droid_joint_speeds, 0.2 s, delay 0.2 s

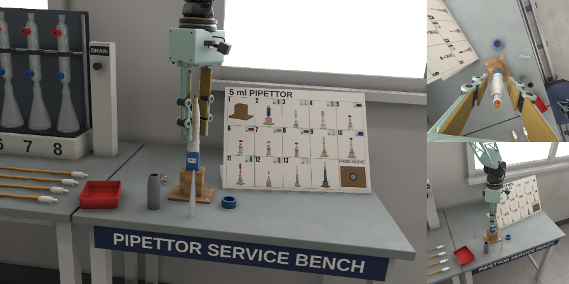R joints -36 45 99 0 36 -114, 685 469 186, 0 0 -100, -50 -86 0, 50. Torso joints 145. Base. Camera 834 -448 430, -10 95 -29, 99 12 5

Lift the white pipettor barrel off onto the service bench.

[0.00, 0.00, -0.01, 0.00, 0.01, 0.00, 0.88, 0.000, 0.000, 0.000, 0.00]
